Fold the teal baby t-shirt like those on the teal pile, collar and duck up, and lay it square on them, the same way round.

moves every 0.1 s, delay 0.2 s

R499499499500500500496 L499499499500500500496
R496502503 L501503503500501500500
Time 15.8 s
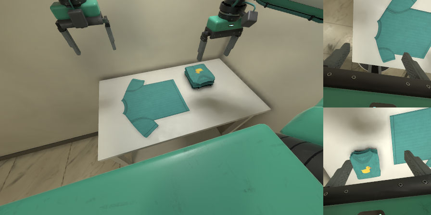C555 R551565357500600499404500471110e634523315 L443554351500600501596500529110e378513285

R490507509500500500493 L503509509500502500491
R485512514 L504515515500503500500
R482514517500500500493 L505519519500504500493
R480516519 L507521521500504500500
R479517520501500500492 L507522521501505500493
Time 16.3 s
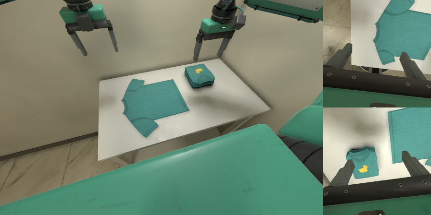C555 R547569361500600499404500471093e630522318 L445558356500600500597500526094e380515288

R479519520e477496519 L507524522501505500500
R478520521501500500492e475497520 L507525523500505500492
R478521522e474500521 L508526523500506500500
R478523522501500500490 L508528523501506500491
R479524521 L508530522501506499500
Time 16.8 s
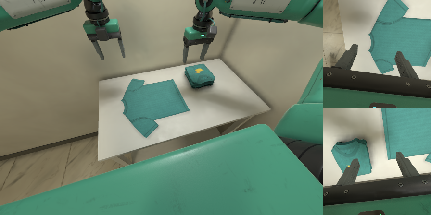C555 R536579373500600499404500470077e619521328 L449571368500600500598500517079e387522297

R479524520501500500491 L507530522500507499491
R480524519 L506530521500507500500
R481525518500500500491 L506530520501507500492e519517514
R484524516e477508515 L506530517501506500500
R485523514501500500492e479508513 L505529515501506500491
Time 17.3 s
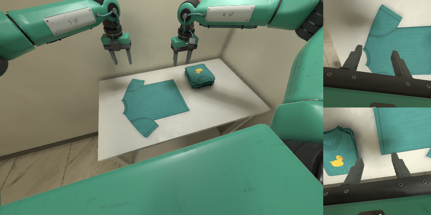C555 R525593384500600499404500470050e607524338 L453588381500600500600500505053e396532305

R486523513e481510512 L505529514501507500500
R488524511501500500492e483512511 L504528513500507500493
R489522510 L504527510500506500500
R491521508 L503526508501506500500
R493519506 L502523507501505500500
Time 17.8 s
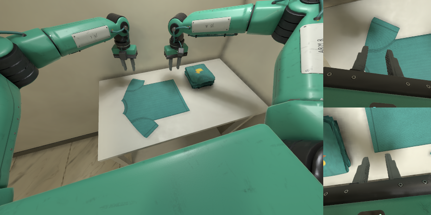C555 R517608392501600500404500471033e595530345 L456605390500600500600500492037e405543311

R495518504 L501522506500505500500
R496516503 L502520504500505500500
R496515502 L501518502501505500500
R497513501 L500516501501504500500
R498511501 L500514501500503500500
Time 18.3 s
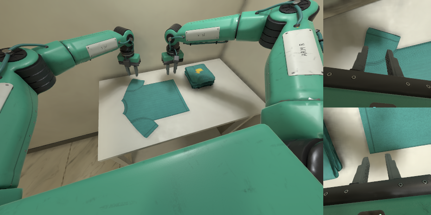C555 R514617394500600500404500471033e592534347 L457616393500600500599500483037e409549313

R499508500 L500509500500502500500
hold
hold
hold
R499498499 L499499499
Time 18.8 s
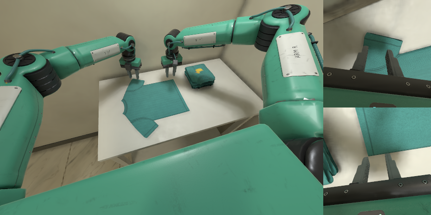C555 R514622395500600500404500471033e590537348 L457622394500600500598500479037e410553314

hold
R499497498
R499497498
hold
hold
hold
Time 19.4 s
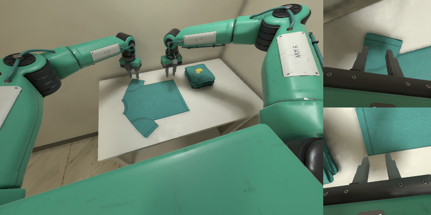C555 R514621395500600500404500471033e590537348 L457622394500600500598500479037e410553314

R499500499 L500500500
R499502499 L501501501
R499503499 L502503502
R500503499500501500500 L501503503
R500503499 L501503503500500499500
R500504499 L501503502
R499504499e495502502 L501504501
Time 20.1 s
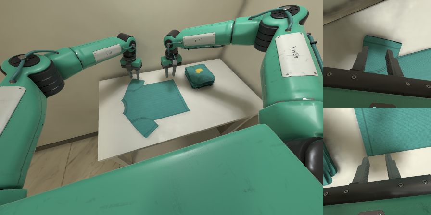C555 R513623395500600500404500471033e590537349 L458623395500600500598500479037e412554314

R499504500e494501502 L500504501
R499504500 L500504501
R499504499 L500504501
R500504499 L500504500
R500505499 L500504499
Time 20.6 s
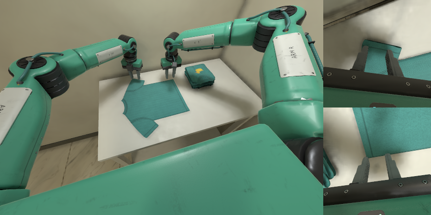C555 R513625395500600500404500471033e589538349 L458625397501600500598499479037e414556315

R500505499 L500504499
R499505499 L500505499
R499504499 L500505499
R499504498 L500504498
R500504499 L499504498
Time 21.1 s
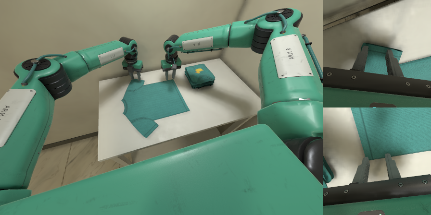C555 R513628395500600500404500471033e588539349 L458628397501600500598499479037e415557315

R500505499 L499504498500501500497
R499505499 L499505499500501500496
R499498499 L500499498500500500500
hold
L499500499500500500503
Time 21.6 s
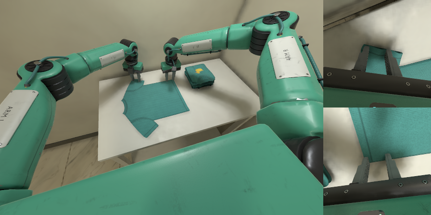C555 R513631395500600500404500471033e588541350 L458630397500600500598500478033e416559315

R500499498
hold
hold
hold
R499500499
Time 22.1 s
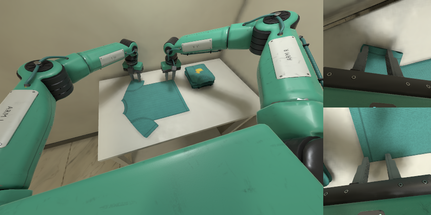C555 R513630395500600500404500471033e588541350 L458630397500600500598500479036e416559315

R499501499 L500501498
R499502499
R500503499 L500502499
R500503499
R500502499500500500497
R499502499 L499502498
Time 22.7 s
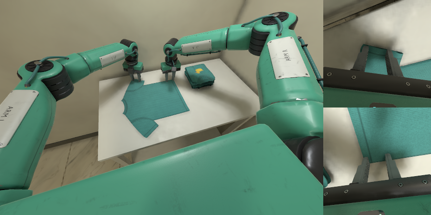C555 R513632395500600500404500471033e588541350 L458630397500600500598500479036e416559315

R499503499
R500502499500500500508
R500502499
hold
hold
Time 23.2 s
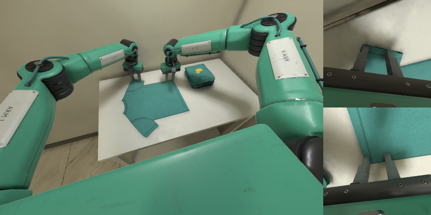C555 R513633396500600500404500471031e588542350 L458630398500600500598500479036e416559316

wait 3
R499502499500500500497 L500502499499500500496
hold
R498502498500500500495 L500502498500500500495
R497502498
R497502498500500500496 L499502498500500500496
R497502498
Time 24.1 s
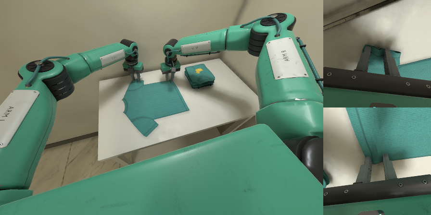C555 R513633395500600500404500471024e587542350 L458630398500600500598500479028e416559316

R497502498500500500496 L499502499500500500496
R497502498
R497502498500500500495 L499503499499500500495
R497502498
R497502498500500500497 L499502498500500500496
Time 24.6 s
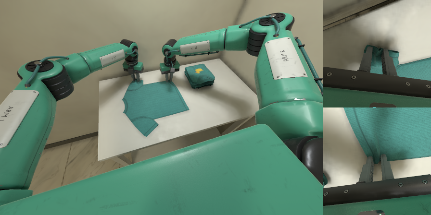C555 R512633395500600500404500471012e586542351 L458630398500600500598500479015e416559316

R497502498
R497502498500500500497 L499502499500500500497
hold
R499502499500500500503
hold
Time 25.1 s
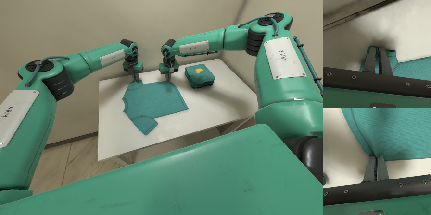C555 R510633395500600500404500472004e586542351 L458630398500600500598500479008e416559316

R500499499 L499499499
hold
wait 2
R499500499
R499500499500500500495 L500500499500500500495
hold
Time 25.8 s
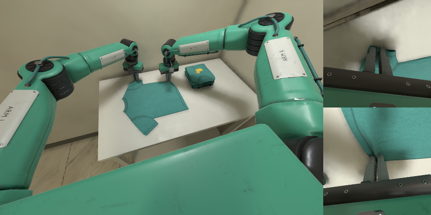C555 R511632395500600500404500472004e586542351 L458630397500600500598500479008e416559315

hold
hold
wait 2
R500499499501500500500 L499498498501500500500
R500497499503499501500 L499495498503500501500
R500495498505499502500 L499491497505500501500
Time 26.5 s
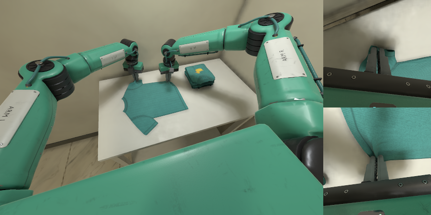C555 R510632395500600500404500472003e586542351 L459630397500600500598500479004e416559316

R500494498506500502500 L500489496506500501500
R501493498506500501500 L500487496506500502500
R500493499507500502500 L501486495507500502500
R501492499508500502500 L501485494508500502500
R501491497509500502500 L501484492508500502500
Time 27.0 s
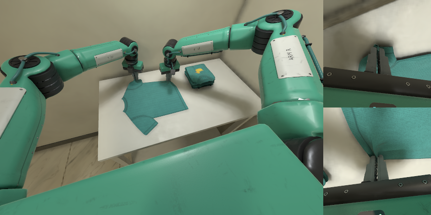C555 R511630394497600509404500471003e589540349 L459625396497600509598505479004e411554314

R501491496509500503500 L501483491509500503500
R501491495510500503500 L502482489510500503500
R502491495511500503500 L503482487511500503500
R501491495512499503500 L503482485512500503500
R502491495512500503500 L503483484512500504500
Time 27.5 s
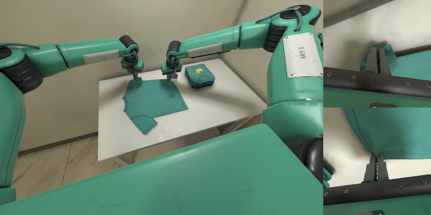C555 R512626393492596526404500471003e595537346 L460617392492596526597513480004e403546311

R502491493512500504500 L505484482511500504500
R503493493512500504500e510500495 L505486481511500504500
R502495493511500503500e509500496 L504489481511500503500
R502495493511500503500 L504491481510500503500
R501495493510500503500 L504493482510499503500
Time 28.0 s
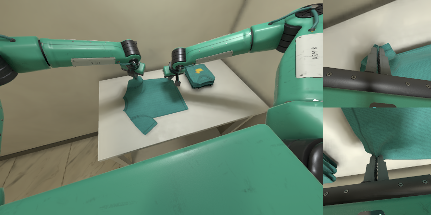C555 R513622391486588546404500471003e603535343 L463609384486588546596523484004e397536307

R502496493509500503500 L504494482509499503500
R502497494509500502500 L504495484508500503500
R501498495508500501500 L503495486507500503500
R501498495506500501500 L503497487506500502500
R501498496504500501500 L502497490505500501500
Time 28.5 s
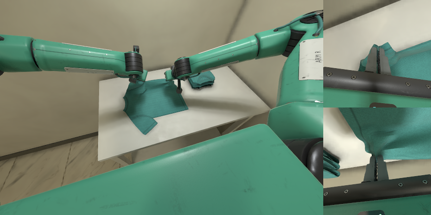C555 R514621388482578560404500471003e608538341 L465606375482578560595530489004e396531305

R500499497502500501500 L501498494
hold
hold
hold
R500498499
hold
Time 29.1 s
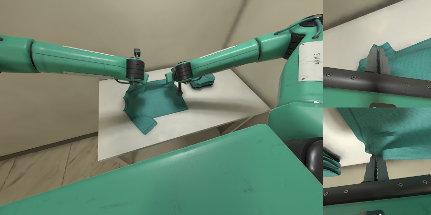C555 R514620387481574564404500471003e609540341 L466605372481574564594532491004e396530305

L499499498
hold
L498499498
hold
hold
R500499498502499500500 L501499496501500501500
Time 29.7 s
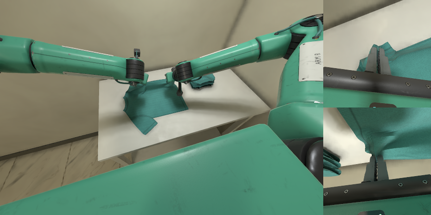C555 R514620387481575564404500471003e609540341 L466605372481574564594532491004e396530305

R500499496504499501500 L502499492503500502500
R501499495504500501500 L502500490504500502500
R501499494504500501500 L502501489504500501500
R501499495505500501500 L502502488504500501500
R502500494506500501500 L502503486505499502500
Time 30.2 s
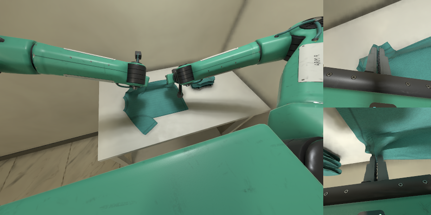C555 R515620386479571567404500471003e610541340 L467605369480571567594534492004e397530305

R502501493505500501500 L503504485505499502500
R502501494505500502500 L504505484505500502500
R501501494505500502500 L504507484504500502500
R501502493504500501500 L504509484504500501500
R502502494504500501500 L503511485504500501500
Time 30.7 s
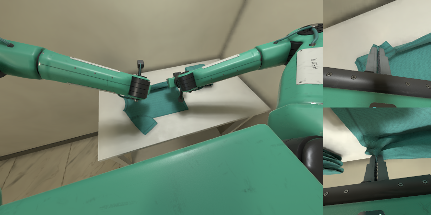C555 R516621383477564573404500471003e612545340 L469608362477564573593538495004e399531307

R502503494503500501500 L503512485503500501500
R502503495502500500500 L503513486502500501500
R502502497e504511498 L502513489502500501500
R501501498e503512498 L501513491
Re502506499 L501512492
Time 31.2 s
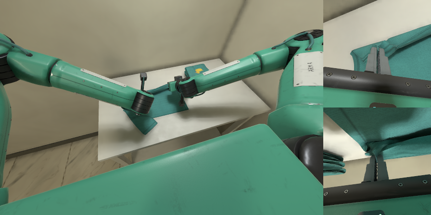C555 R517623380477560576404500471003e614548339 L471615355477560576592539498004e403536310

R499498499501500500500 L501507494e506504503
hold
hold
R500500499
hold
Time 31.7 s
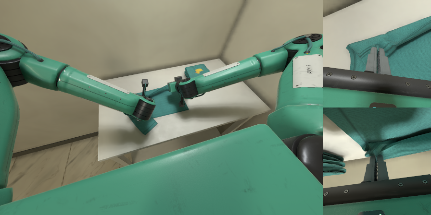C555 R517623380477560577404500471003e615551339 L472619353476559577592539498004e405539311

L499499499501500500500
R500498500 L499497501
R499498502498500500500 L497493505499499499500
R498497503497501499500 L496488509497499499500
R498497504496501499500 L495486512496500499500
R498497505496500499500 L495485514496500498500
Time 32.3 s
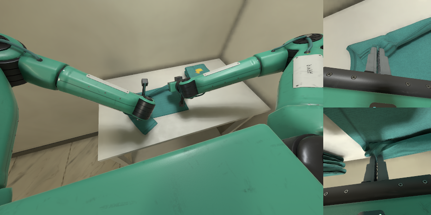C555 R517623381477561576404500471003e615551338 L471618354476560577592539498004e404538311

R498497506495500498500 L494484516495500498500
R497498506494500498500 L494485517494500498500
R497499507494500498500 L493488518494500498500
R498500507494500498500 L493490519494500498500
R498500507494500498500 L494492519494500498500
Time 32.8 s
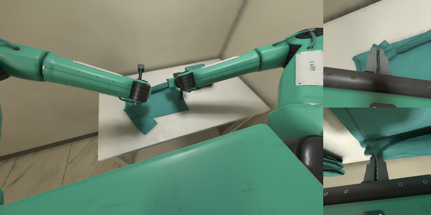C555 R516622384479568571404500471003e613547340 L469611362478567571593536495004e399532307

R497501507494500498500 L494496517494500499500
R497501507495500498500 L494498516495500499500
R497501506496500499500 L494500515496500499500
R498501505497500499500 L495501513497500499500
R498502504497500499500 L496502511498500499500
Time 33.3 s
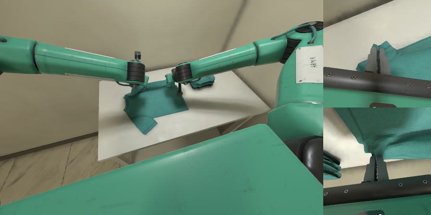C555 R515623388481575563404500471003e610544341 L466608372480575563594532491004e397531306

R498502503498500499500 L496502509498500499500
hold
R500499498501500500500 L500500497502500500500
R501498496503500501500 L502499491504500501500
R502498495505500501500 L503499488506500502500
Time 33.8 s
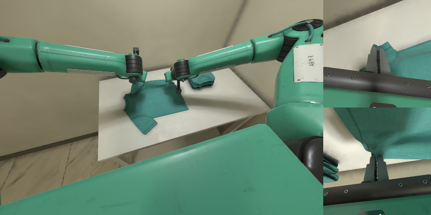C555 R514625391482578559404500471003e608543342 L464609378482578560595530489004e397532306

R501499494505500501500 L503500486506500502500
R501500494505500501500 L503502485506500502500
R501499494505500502500 L503504485506500502500
R501499494505500502500 L503506485505500502500
R501500493505500501500 L504507485505500502500
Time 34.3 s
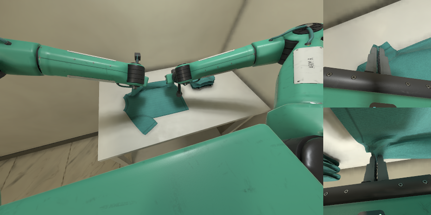C555 R515624389481574565404500471003e610545341 L466610372480572567594533492004e397532306

R501501493504500501500 L504507486504499501500
R501501494503500501500 L503507488504499501500
R501501495502500500500 L501506490503500501500
R500501497502500500500 L501504492502500501500
hold
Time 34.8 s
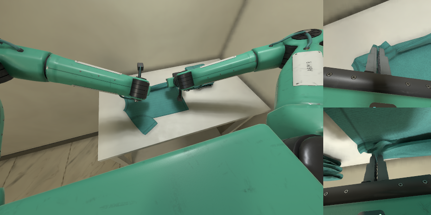C555 R516625386479568570404500471003e612549340 L468614366478565572593536496004e400535308

R500499499
hold
hold
hold
R500499497 L500501496
R500499496 L501504493501501501500
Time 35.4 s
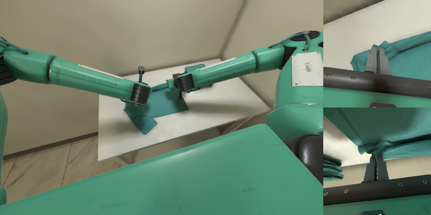C555 R516625385479567571404500471003e612550340 L468615364477564574593537496004e400536308

R501500495501499500500 L502506491502501501500
R501500495 L502507490503500501500
R501500495502500500500 L502508489
R501500495 L502508490502500501500
R500501495 L501508490502500501500
